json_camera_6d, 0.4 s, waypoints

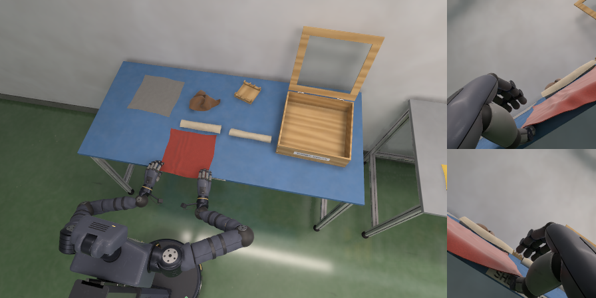R -116 148 1593, 8 -53 85, 0 -85 -53, 37, tips 15 21 125, 21 73 125, 4 73 125, -12 73 122, -27 76 109. L -360 106 1623, 31 -49 81, -14 82 55, 37, tips 15 -21 124, 21 -73 125, 4 -72 125, -13 -74 122, -27 -75 109. Base. Camera 2341, -4 -47 -88
{"right": {"position": [-0.116, 0.148, 1.593], "rotation": [-0.997, -0.045, 0.064, 0.005, -0.849, -0.529], "gripper": 0.037, "thumb": [0.015, 0.021, 0.125], "index": [0.021, 0.073, 0.125], "middle": [0.004, 0.073, 0.125], "ring": [-0.012, 0.073, 0.122], "little": [-0.027, 0.076, 0.109]}, "left": {"position": [-0.360, 0.106, 1.623], "rotation": [0.940, 0.284, -0.188, -0.139, 0.824, 0.549], "gripper": 0.037, "thumb": [0.015, -0.021, 0.124], "index": [0.021, -0.073, 0.125], "middle": [0.004, -0.072, 0.125], "ring": [-0.013, -0.074, 0.122], "little": [-0.027, -0.075, 0.109]}, "base": [0.000, 0.000, 0.000]}

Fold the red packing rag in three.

{"right": {"position": [-0.115, 0.149, 1.592], "rotation": [-0.997, -0.045, 0.064, 0.004, -0.849, -0.528], "gripper": 0.028, "thumb": [0.015, 0.027, 0.125], "index": [0.021, 0.069, 0.125], "middle": [0.004, 0.069, 0.125], "ring": [-0.012, 0.067, 0.122], "little": [-0.027, 0.072, 0.109]}, "left": {"position": [-0.360, 0.106, 1.623], "rotation": [0.941, 0.283, -0.187, -0.139, 0.824, 0.550], "gripper": 0.028, "thumb": [0.015, -0.026, 0.124], "index": [0.021, -0.069, 0.125], "middle": [0.004, -0.067, 0.125], "ring": [-0.013, -0.068, 0.121], "little": [-0.027, -0.070, 0.109]}, "base": [0.000, 0.000, 0.000]}
